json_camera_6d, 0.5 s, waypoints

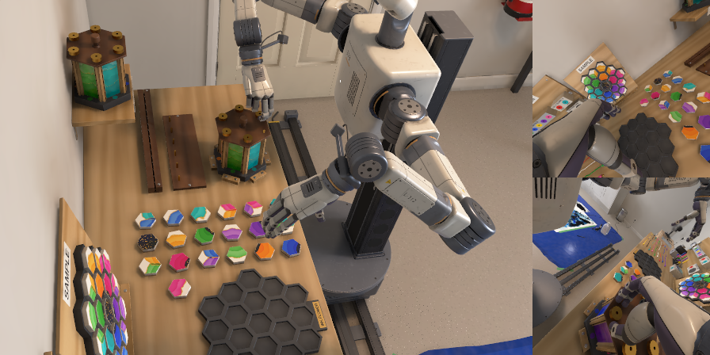R -17 -192 1553, -11 66 74, 39 72 -58, 35, tips 15 22 124, 23 72 125, 6 71 125, -10 40 66, -21 40 59. L 58 89 1130, -11 66 74, 97 -8 22, 96, tips 15 12 123, 21 -106 124, 4 -106 125, -13 -107 122, -28 -104 102. Base. Camera 1197, 11 -66 -74
{"right": {"position": [-0.017, -0.192, 1.553], "rotation": [0.916, -0.223, 0.333, 0.385, 0.716, -0.583], "gripper": 0.035, "thumb": [0.015, 0.022, 0.124], "index": [0.023, 0.072, 0.125], "middle": [0.006, 0.071, 0.125], "ring": [-0.010, 0.040, 0.066], "little": [-0.021, 0.040, 0.059]}, "left": {"position": [0.058, 0.089, 1.130], "rotation": [-0.205, -0.742, 0.638, 0.973, -0.083, 0.216], "gripper": 0.096, "thumb": [0.015, 0.012, 0.123], "index": [0.021, -0.106, 0.124], "middle": [0.004, -0.106, 0.125], "ring": [-0.013, -0.107, 0.122], "little": [-0.028, -0.104, 0.102]}, "base": [0.000, 0.000, 0.000]}

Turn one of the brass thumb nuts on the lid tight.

{"right": {"position": [-0.018, -0.186, 1.559], "rotation": [0.092, -0.734, 0.672, 0.990, 0.142, 0.020], "gripper": 0.024, "thumb": [0.015, 0.029, 0.124], "index": [0.023, 0.065, 0.125], "middle": [0.006, 0.066, 0.125], "ring": [-0.010, 0.040, 0.065], "little": [-0.021, 0.040, 0.059]}, "left": {"position": [0.058, 0.090, 1.130], "rotation": [-0.205, -0.743, 0.637, 0.973, -0.083, 0.216], "gripper": 0.096, "thumb": [0.015, 0.012, 0.123], "index": [0.021, -0.106, 0.124], "middle": [0.004, -0.106, 0.125], "ring": [-0.013, -0.107, 0.122], "little": [-0.028, -0.104, 0.102]}, "base": [0.000, 0.000, 0.000]}
